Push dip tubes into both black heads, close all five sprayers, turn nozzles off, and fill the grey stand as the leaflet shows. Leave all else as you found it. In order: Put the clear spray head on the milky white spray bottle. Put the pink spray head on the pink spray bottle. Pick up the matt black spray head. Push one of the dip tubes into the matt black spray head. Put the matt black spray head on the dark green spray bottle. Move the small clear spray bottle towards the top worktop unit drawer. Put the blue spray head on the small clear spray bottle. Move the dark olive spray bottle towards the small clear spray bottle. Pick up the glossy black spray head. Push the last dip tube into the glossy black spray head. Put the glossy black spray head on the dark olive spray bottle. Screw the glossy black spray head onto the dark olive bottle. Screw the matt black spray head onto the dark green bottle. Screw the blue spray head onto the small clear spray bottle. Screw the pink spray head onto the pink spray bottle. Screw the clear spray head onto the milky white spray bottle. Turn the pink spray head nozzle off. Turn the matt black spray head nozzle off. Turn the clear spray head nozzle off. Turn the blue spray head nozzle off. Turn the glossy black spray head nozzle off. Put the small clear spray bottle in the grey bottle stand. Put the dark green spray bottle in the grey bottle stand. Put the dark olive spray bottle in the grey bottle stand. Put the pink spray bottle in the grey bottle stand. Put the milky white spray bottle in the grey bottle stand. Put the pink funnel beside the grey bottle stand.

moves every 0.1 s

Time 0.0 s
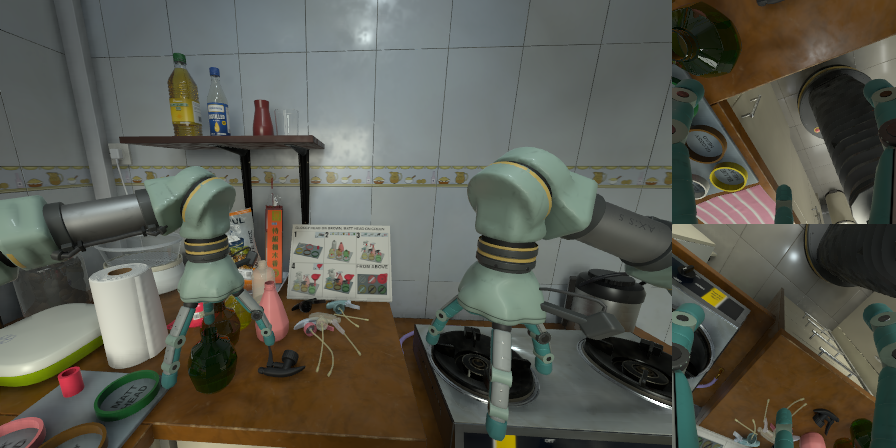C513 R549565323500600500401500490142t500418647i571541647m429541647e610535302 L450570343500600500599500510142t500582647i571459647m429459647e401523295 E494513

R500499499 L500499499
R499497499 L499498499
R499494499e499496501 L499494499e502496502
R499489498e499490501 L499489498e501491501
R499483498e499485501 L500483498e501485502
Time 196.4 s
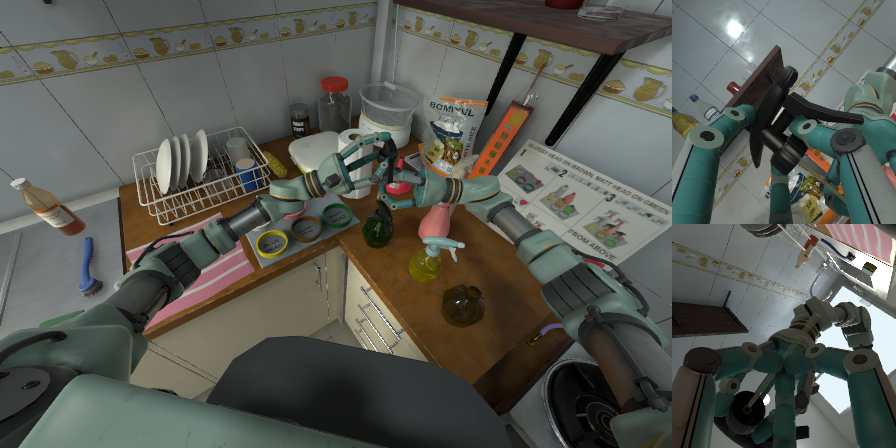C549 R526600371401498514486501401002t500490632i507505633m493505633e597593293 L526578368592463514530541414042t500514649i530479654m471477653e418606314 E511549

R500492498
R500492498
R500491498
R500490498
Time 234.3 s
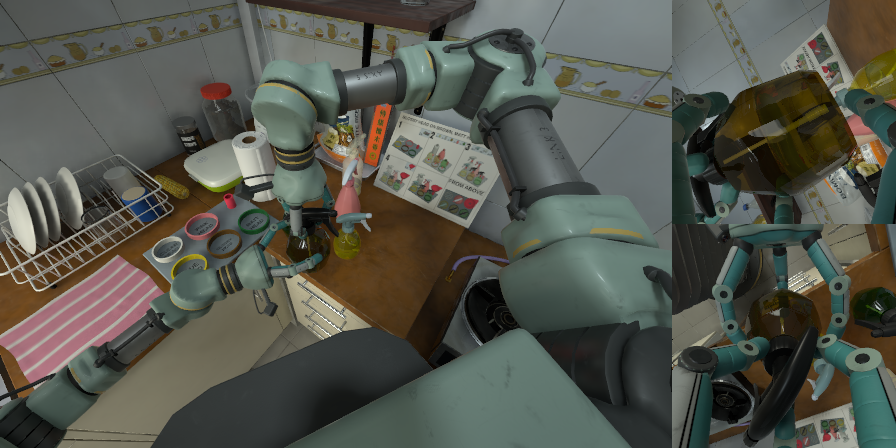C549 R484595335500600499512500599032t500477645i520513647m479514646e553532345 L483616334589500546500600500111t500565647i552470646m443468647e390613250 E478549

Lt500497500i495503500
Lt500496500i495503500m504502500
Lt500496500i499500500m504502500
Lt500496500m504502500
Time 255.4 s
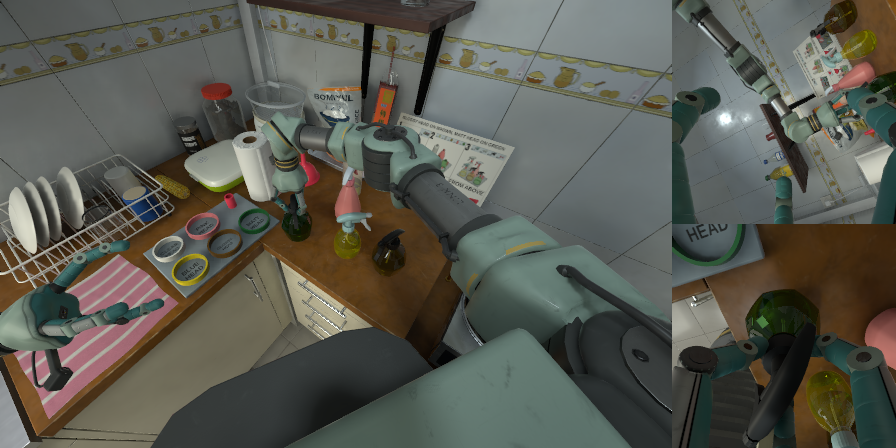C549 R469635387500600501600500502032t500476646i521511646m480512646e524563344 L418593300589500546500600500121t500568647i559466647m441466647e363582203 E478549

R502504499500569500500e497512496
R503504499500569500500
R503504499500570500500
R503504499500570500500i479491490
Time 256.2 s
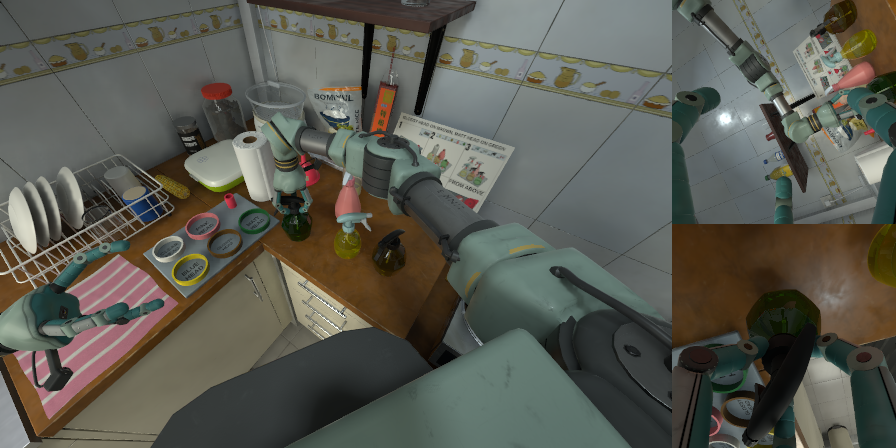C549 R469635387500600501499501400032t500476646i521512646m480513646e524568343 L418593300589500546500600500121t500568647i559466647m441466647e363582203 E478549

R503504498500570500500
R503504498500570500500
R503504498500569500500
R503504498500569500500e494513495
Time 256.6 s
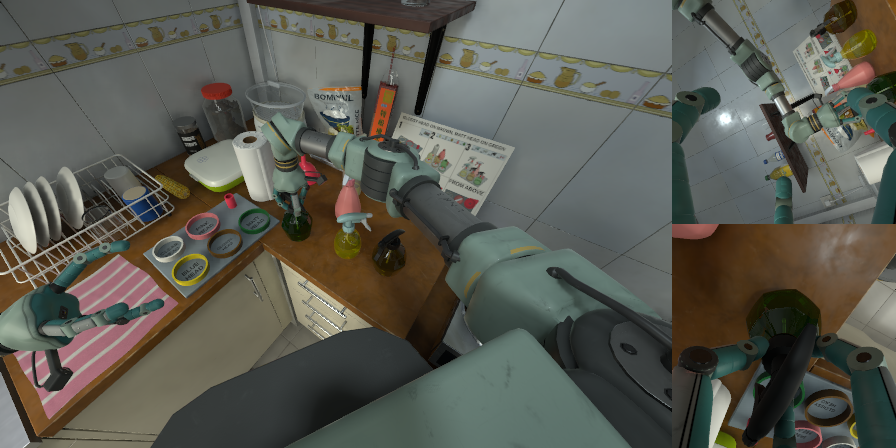C549 R469635387500600501428501431032t500476646i521512646m480513646e524570343 L418593300589500546500600500121t500568647i559466647m441466647e363582203 E478549

R503504498499570500500i478492490e493508496
R503504498499570500500
R503504498500570500500
R503504498500570500500e495504498
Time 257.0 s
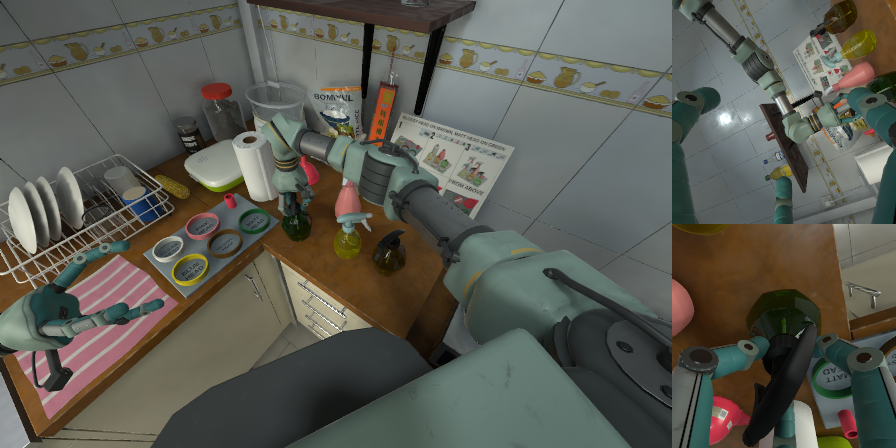C549 R469635387500600500400500503032t500477646i521512646m480513646e523572342 L418593300589500546500600500121t500568647i559466647m441466647e363582203 E478549

R503503498500566500500
R503501498500547500500
R503497498499526500500
R503491498
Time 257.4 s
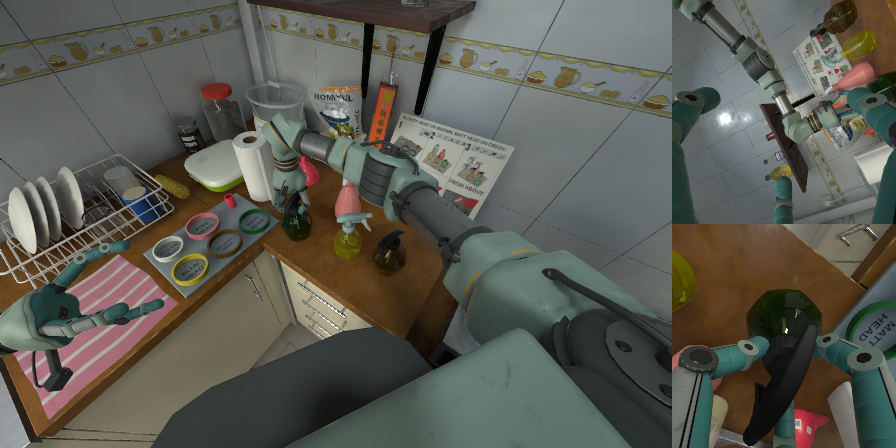C549 R469635387500600501419500559032t500477646i521513646m480513647e524572342 L418593300589500546500600500121t500568647i559466647m441466647e363582203 E478549

R503485498i477491489m523486487
R502478498t500514494i480492490m522487488
R501474497t500516493i478490489m524487486
R501479497m525487486
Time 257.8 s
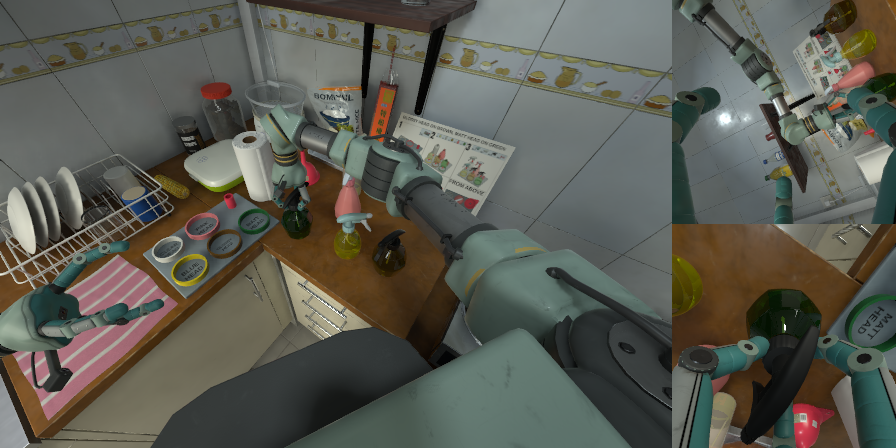C549 R469630387500600500421500561032t500477646i520513646m479512647e525569342 L418593299589500546500600500121t500568647i559466647m441466647e363582202 E478549

hold
R502494499
hold
hold
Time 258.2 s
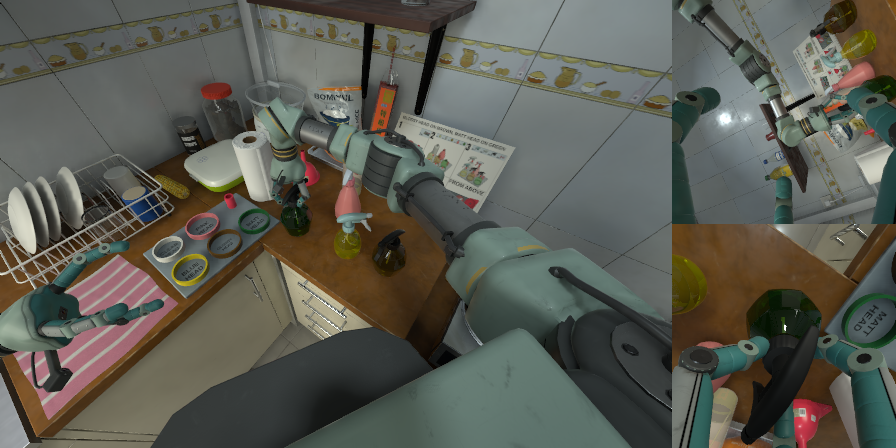C549 R469628387500600500421500561032t500477646i520513646m479512647e525568343 L418593299589500546500600500121t500568647i559466647m441466647e363582202 E478549

hold
R502489496501494500500 L507501503t500503500i503499500m497498500
R503481493501485500500 L512504506t500506500i505497500m495497500
R505478489500473500500 L516506510
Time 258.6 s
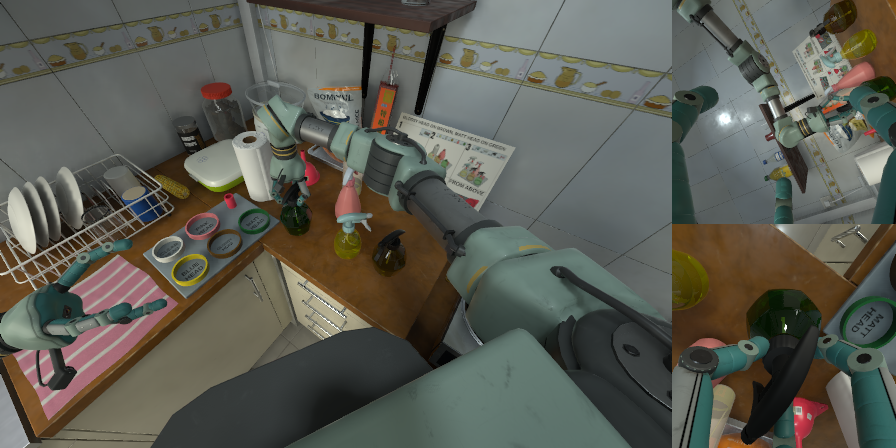C549 R469625386500600501417500556032t500477646i520513646m479512647e526566343 L420594300589500546500600500127t500571647i562464647m438464647e363583203 E478549

R506482486500462500500 L517506511
R506486485500455500500 L517506512
R506488484500452500500 L517506511
R506488483499452500500m526488486 L516506511
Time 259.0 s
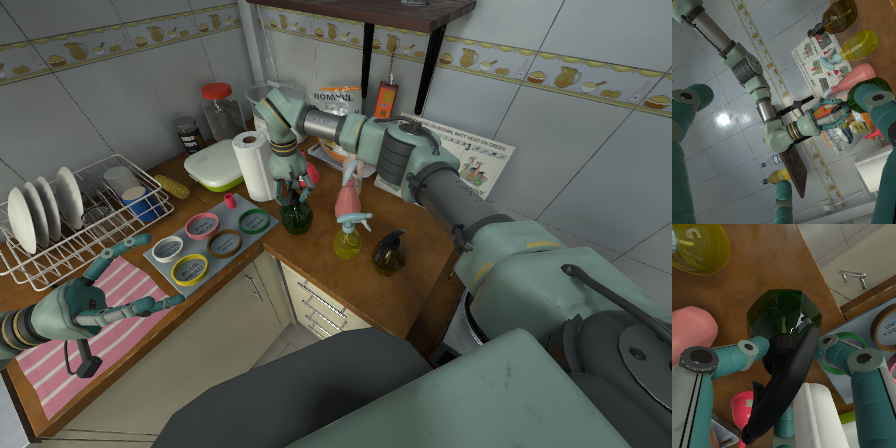C549 R470621382500600501401500511032t500477646i520513646m479512647e532562345 L425597304589500546500600500132t500574647i564463647m436463647e364587208 E478549

R506487483499452500500 L516506511
R506487483499452500500 L516506511
R506487483500452500500 L517507511
R506487483500452500500 L517506511
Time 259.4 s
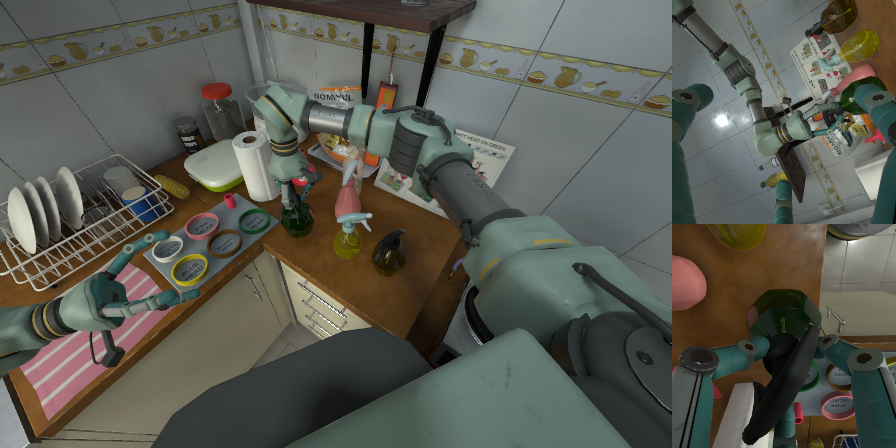C549 R472617376500600500410500456032t500477646i520513646m479513647e536558346 L430599308589500546500600500132t500574647i564463647m436463647e366591212 E478549

R506488484500452500500 L517506511
R506488484500452500500 L517506511500499500500
R506488484500452500500 L517507511
R506487483500451500500 L516507512
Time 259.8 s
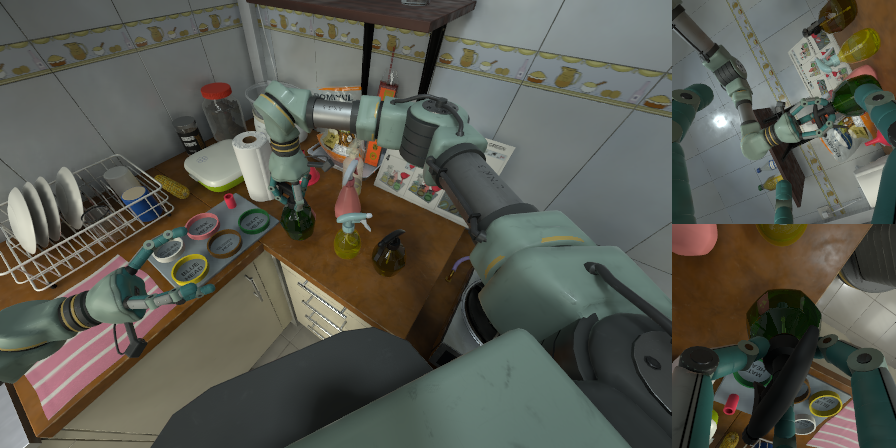C549 R473614371500600501447500415032t500477646i520513646m479513647e540553347 L435602313589500546500600500132t500574647i564463647m436463647e367595216 E478549

R506488483499451500500 L516506512
R506488484499452500500 L516506512
R506488484500452500500 L517506511
R506487484500452500500 L517507511
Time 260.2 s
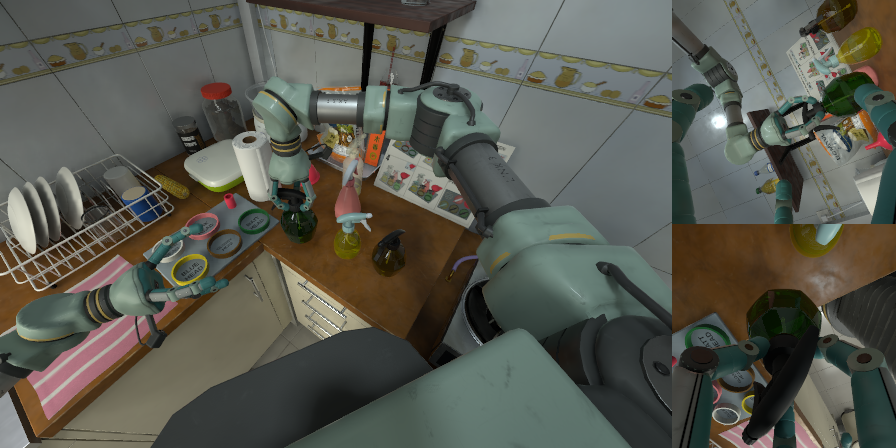C549 R475610366500600500501500400032t500477646i520513646m479513647e543548347 L440604317589500546500600500132t500574647i564463647m436463647e370598221 E478549

R506487483500451500500e504490500 L517506511
R506487483500452500500e505490500 L516506511e510513516
R506488483500452500500 L517506511
R506488484500452500500i479490489m526488485 L517506511
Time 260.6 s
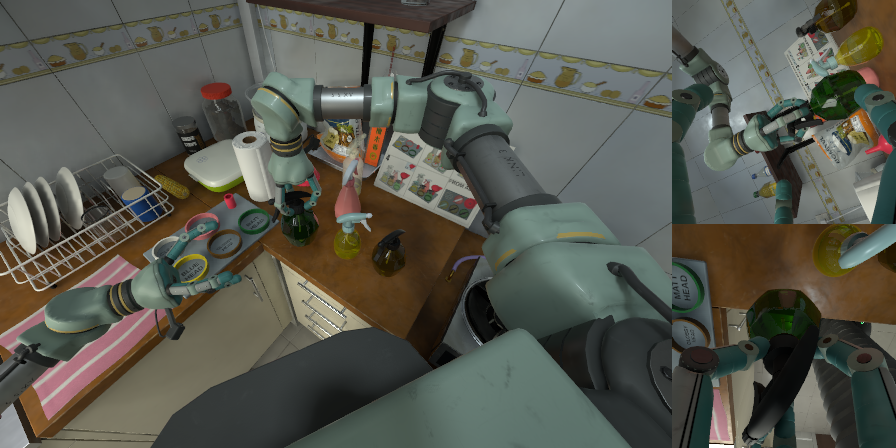C549 R476607361500600500555500416032t500477646i520513646m479513647e546544347 L445607321589500546500600500132t500574647i564463647m436463647e373602226 E478549

R505488483500451500500 L516506511
R505488484500451500500 L516506511
R506487483500452500500 L516507511
R506487484500452500500 L517507511
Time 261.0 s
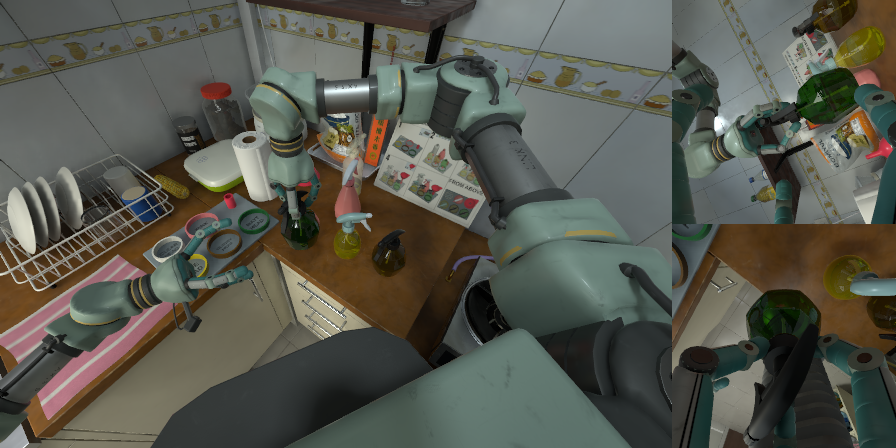C549 R477603355500600500591500459032t500477646i521513646m480513647e548539346 L450609325589500546500600500132t500574647i564463647m436463647e375605231 E478549

R506487483500452500500 L516507511
R505488484500452500500i478491489 L516506512
R505488483500452500500 L516506511
R505488484500451500500 L516506511
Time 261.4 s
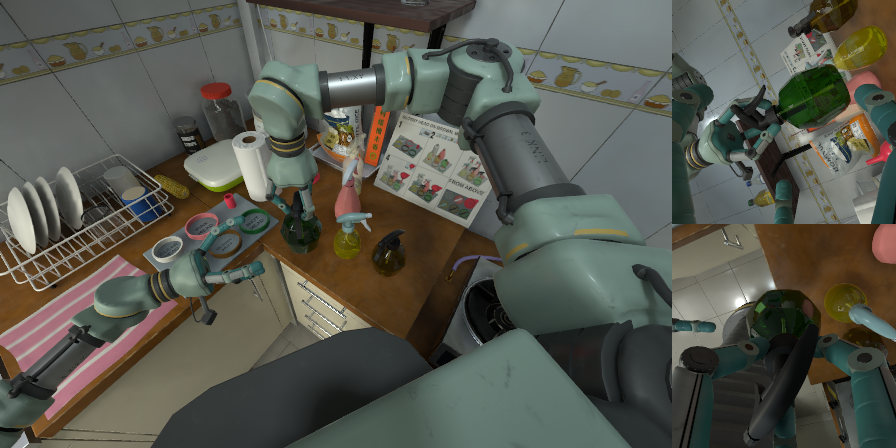C549 R479600350500600501599500514032t500477646i521513646m480513647e549534345 L455612329589500546500600500132t500574647i564463647m436463647e379607236 E478549

R506488483500451500500 L516506511
R506487483500452500500 L516506511
R505488484500455500500i478492489 L515506510
R504491489500467500500t501515494i477492489 L511504507
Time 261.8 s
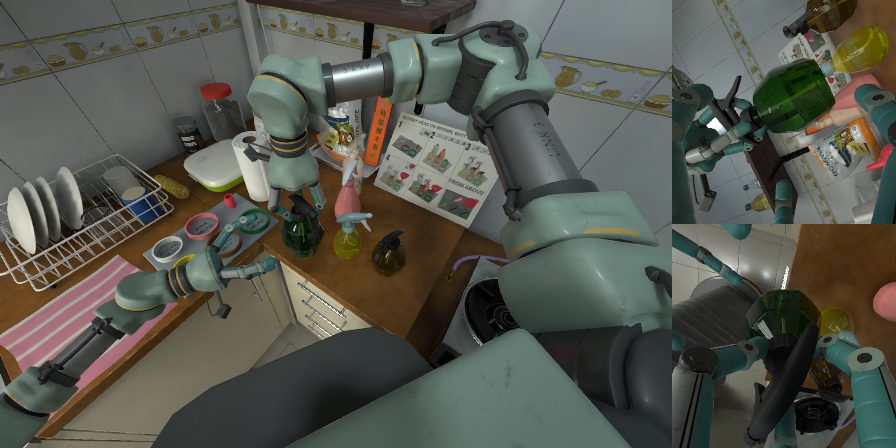C549 R480596345500600501576500565032t500477646i521513646m480513647e551529344 L460615333589500546500600500132t500574647i564463647m436463647e382610240 E478549

hold
hold
hold
hold
